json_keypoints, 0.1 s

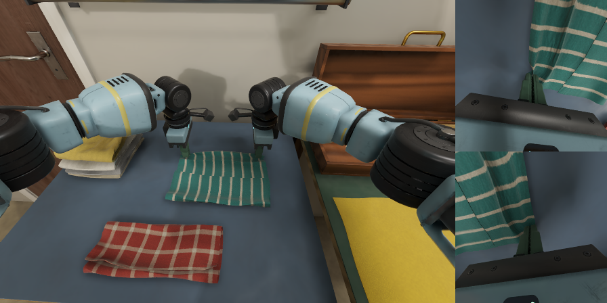R 651 -72 794, 0 0 -100, 100 0 0, 2. L 643 161 794, 0 -1 -100, -100 -1 0, 2. Base. Head 3 46. Camera 216 4 1243, 70 4 -72, 5 -100 0
{"right": {"points": [650.3, -72.1, 913.7, 639.8, -72.4, 793.7, 661.5, -72.3, 793.7]}, "left": {"points": [643.0, 161.8, 914.1, 632.2, 160.7, 794.0, 654.3, 160.9, 794.1]}, "base": [0.0, 0.0, 0.000], "head": [0.051, 0.797]}

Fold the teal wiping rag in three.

{"right": {"points": [650.7, -72.6, 909.7, 640.6, -73.4, 789.7, 660.6, -73.3, 789.7]}, "left": {"points": [643.1, 162.8, 911.0, 631.8, 162.6, 791.0, 653.7, 162.8, 790.9]}, "base": [0.1, 0.0, 0.000]}
